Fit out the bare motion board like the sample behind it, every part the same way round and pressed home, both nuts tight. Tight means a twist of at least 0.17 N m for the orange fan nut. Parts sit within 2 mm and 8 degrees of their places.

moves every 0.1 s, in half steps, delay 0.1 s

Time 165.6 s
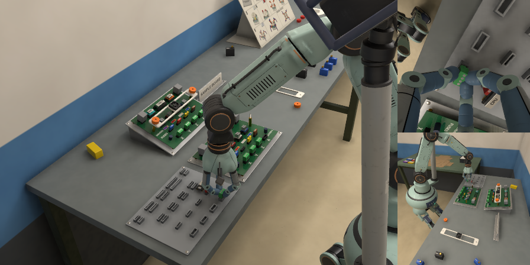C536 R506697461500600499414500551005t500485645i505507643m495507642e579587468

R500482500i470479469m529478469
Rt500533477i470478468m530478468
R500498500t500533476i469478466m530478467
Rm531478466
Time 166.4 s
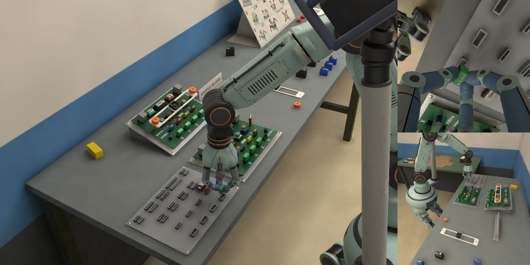C536 R506693461500600499414500551005t500486645i505507643m496507642e581586468

R533466555
R543472576
R552478590500502500500
R557486596502502499500
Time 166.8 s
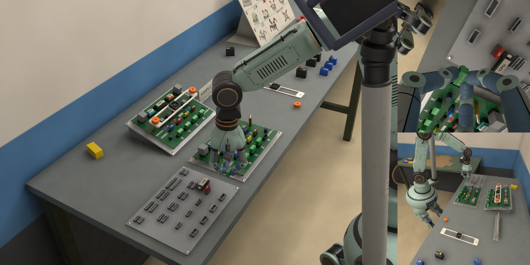C536 R512686473499600499414500551005t500486645i505507643m496507642e590583470

R557492596
R557496599
R557500599502502499500
R557504599
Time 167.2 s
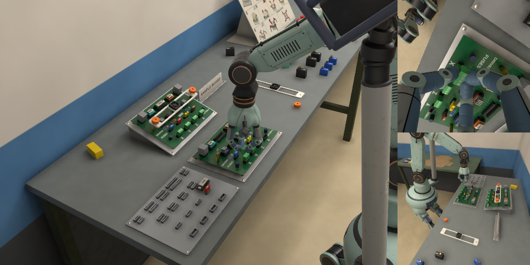C536 R525684494499600498415500552005t500486645i505507643m496507642e599580472

R556508602
R551516593
R547524584503502497500
R534528563
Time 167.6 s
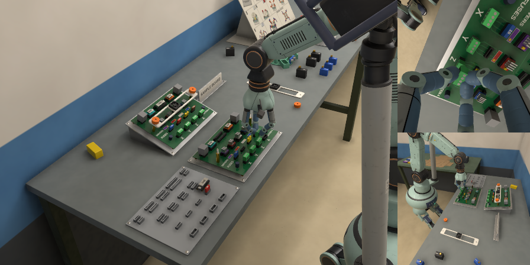C536 R537686515500600498415501553005t500486645i505507643m496507642e601580474

R521534537
R510530518
R502514506
hold
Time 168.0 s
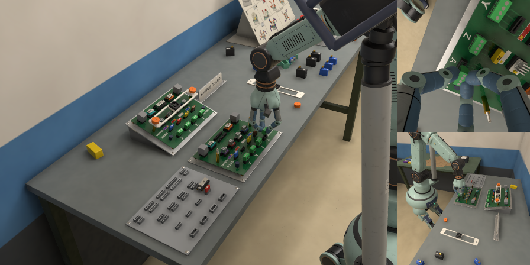C536 R543692524500600499416501554005t500486645i505507643m496507642e598582477

hold
R499504498500502503500
R502506499
R502508499
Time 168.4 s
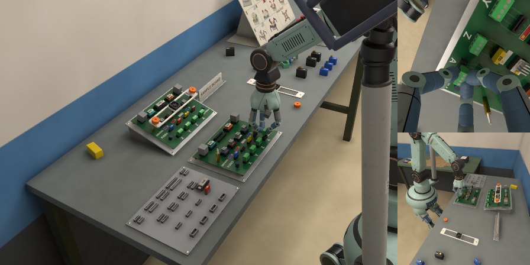C536 R543693524500600499416501554005t500486645i505507643m496507642e598582477

R500510500
R500514500
R500520500
R500528500
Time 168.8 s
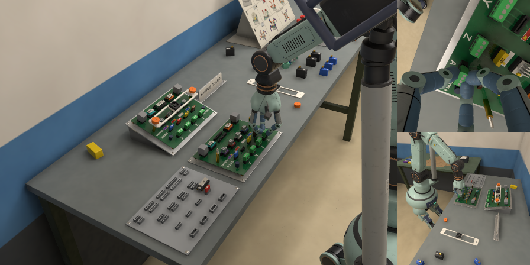C536 R543694524499600499416500554005t500486645i506507643m496507642e597582478

R500532500m530477467
R498528501
hold
R500516500
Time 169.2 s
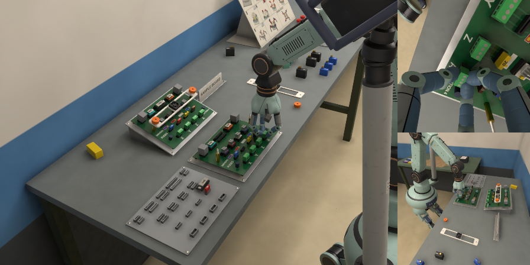C536 R543696524499600499416499554005t500486644i506507642m496508642e597582479

R500508500
R500502500
R498498501
R498498501
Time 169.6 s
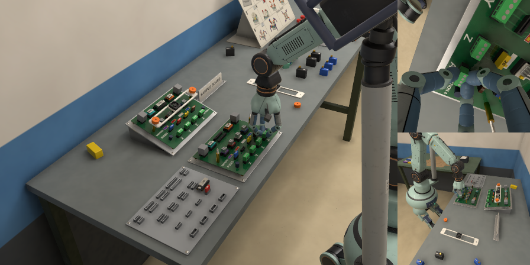C536 R543696524499600499416500554005t500486644i506507643m496508642e597582478

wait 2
Rt500518490i482487486m517487486
Rt500501500i499500500m501500500
Rt500498500i502501500m498501500
R500500500t500497500i503502500m497502500
Rt500498499
